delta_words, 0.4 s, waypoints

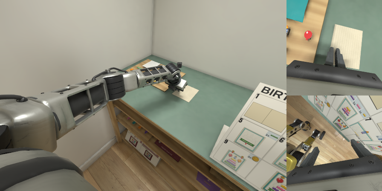R 374 289 23, 0 100 0, 97 0 26, 100. L 206 452 558, 38 82 42, 74 0 -67, 7. Base. Head 30 42. Camera 1325, 0 67 74, 100 0 0

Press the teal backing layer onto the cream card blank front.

R right 0 L left 7 up 25 near 47 tipnear 3 tipleft 2 open 76 B500500500
